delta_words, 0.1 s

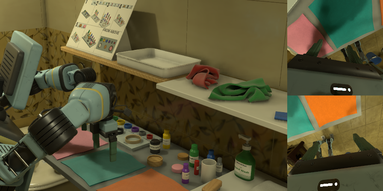R -132 616 1260, 0 100 0, 54 0 -84, 110. L -239 660 1611, 0 100 0, -13 0 -99, 78. Base. Camera 832, 0 31 95, 100 0 0

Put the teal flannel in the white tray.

R right 0 L right 3 down 5 away 4 cw 8 tipright 1 close 5
